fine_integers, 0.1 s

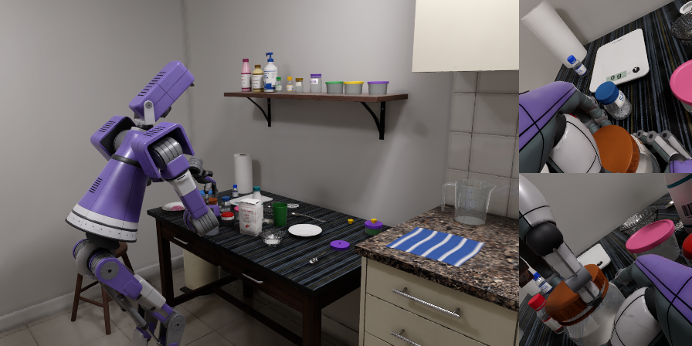R 486 157 37, 45 80 -39, 87 -49 0, 63, tips 15 9 125, 21 87 125, 4 88 125, -12 88 122. L 489 156 99, 0 -1 -100, -90 -44 0, 57, tips 17 -9 125, 23 -81 126, 6 -81 125, -10 -43 56. Base. Camera -665 -1526 710, 64 73 -23, 75 -67 -2
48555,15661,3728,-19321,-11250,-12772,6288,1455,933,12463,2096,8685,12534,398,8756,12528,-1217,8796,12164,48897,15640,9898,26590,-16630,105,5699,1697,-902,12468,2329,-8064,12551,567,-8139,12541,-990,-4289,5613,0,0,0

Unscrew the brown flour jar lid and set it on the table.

48672,15559,3621,-19352,-11216,-12770,4835,1691,5041,11458,2014,6250,12240,408,7408,12324,-1239,8245,12154,48790,15645,9888,28787,-12543,-25,4184,1764,-5006,11471,2196,-5810,12153,580,-6089,12018,-988,-4255,5606,1,-2,-1
